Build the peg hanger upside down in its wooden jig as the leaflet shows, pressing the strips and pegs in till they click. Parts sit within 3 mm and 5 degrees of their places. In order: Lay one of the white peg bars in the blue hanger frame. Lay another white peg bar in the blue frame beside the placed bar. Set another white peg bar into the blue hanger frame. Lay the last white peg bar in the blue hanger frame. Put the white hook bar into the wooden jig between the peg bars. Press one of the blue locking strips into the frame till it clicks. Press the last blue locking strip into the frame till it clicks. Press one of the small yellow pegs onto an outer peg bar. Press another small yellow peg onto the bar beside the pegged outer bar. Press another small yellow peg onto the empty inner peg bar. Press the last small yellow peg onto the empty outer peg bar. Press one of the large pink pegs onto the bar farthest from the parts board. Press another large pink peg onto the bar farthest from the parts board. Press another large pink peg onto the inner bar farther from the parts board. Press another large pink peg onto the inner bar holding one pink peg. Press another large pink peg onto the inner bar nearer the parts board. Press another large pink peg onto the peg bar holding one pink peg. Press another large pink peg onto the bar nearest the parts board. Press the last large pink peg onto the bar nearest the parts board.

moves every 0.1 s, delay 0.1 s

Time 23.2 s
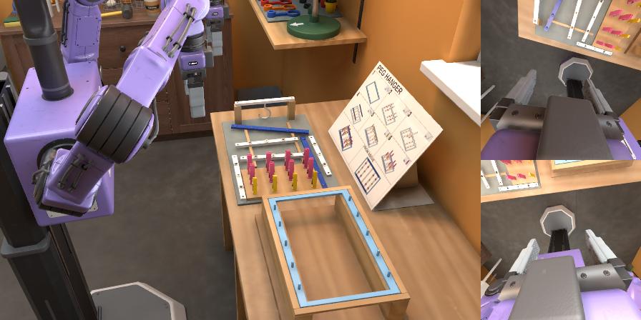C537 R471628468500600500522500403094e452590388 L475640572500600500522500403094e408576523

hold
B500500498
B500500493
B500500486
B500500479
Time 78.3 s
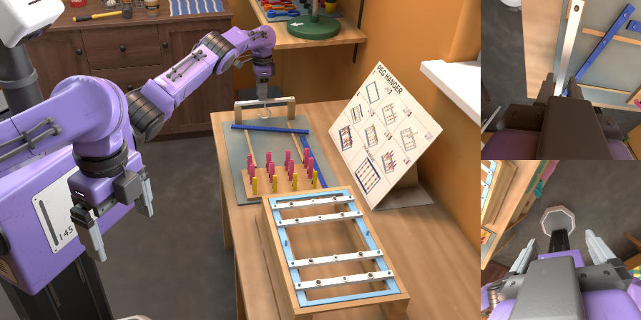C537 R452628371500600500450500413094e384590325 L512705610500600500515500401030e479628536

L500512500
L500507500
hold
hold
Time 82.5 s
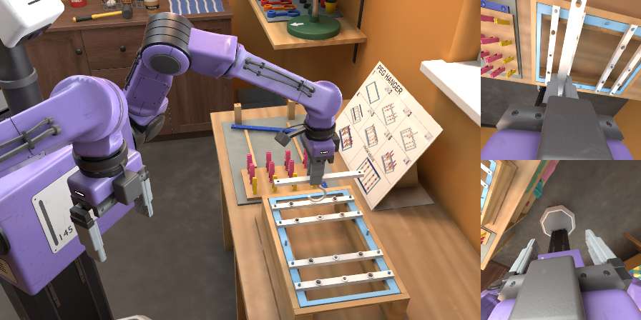C537 R452628371500600500450500413094e384590325 L540677457500600501515501401015e465585448

L510544451
L506547467
L504545480
L502535490
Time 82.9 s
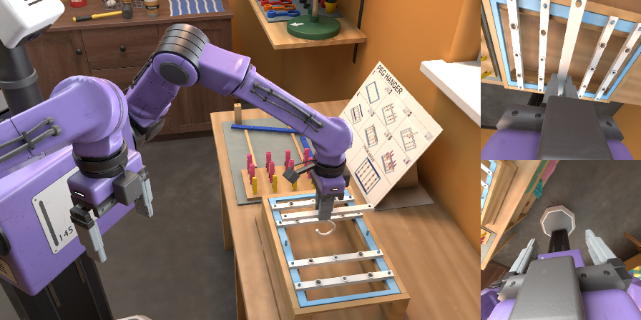C537 R452628371500600500450500413094e384590325 L543689440500600501515501401015e471590445

L501525496
L500514499
hold
hold
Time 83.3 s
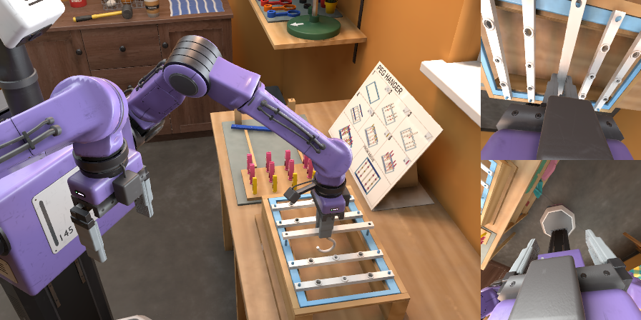C537 R452628371500600500450500413094e384590325 L543699437500600500515500401015e475595444

hold
hold
L500502500
L500504501
L500507501
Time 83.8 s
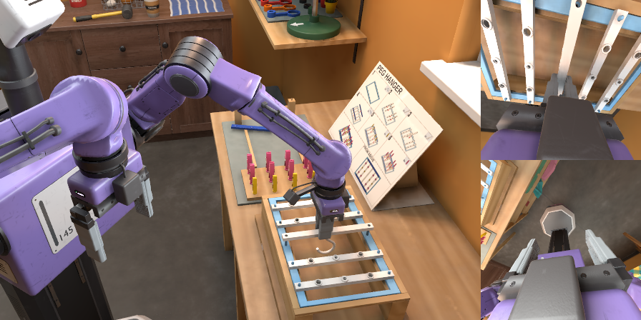C537 R452628371500600500450500413094e384590325 L543700437500600500515500401015e475595444

L500510501
L500512500
L500513500
L500511500
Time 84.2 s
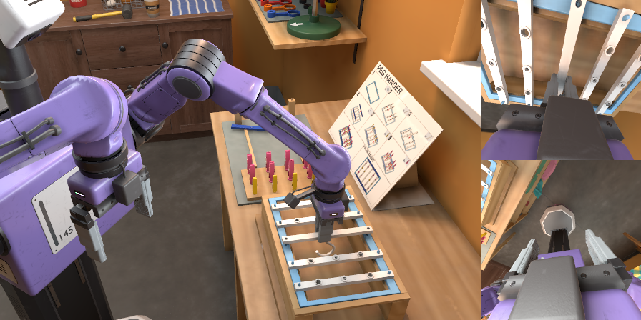C537 R452628371500600500450500413094e384590325 L543703438500600500515500401015e477596444

L500508500
hold
hold
hold
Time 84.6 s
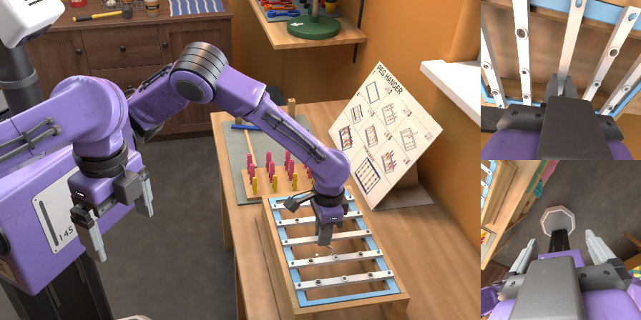C537 R452628371500600500450500413094e384590325 L543705438500600500515500401015e478597443

L500501500500500500517
hold
hold
hold
L500499500
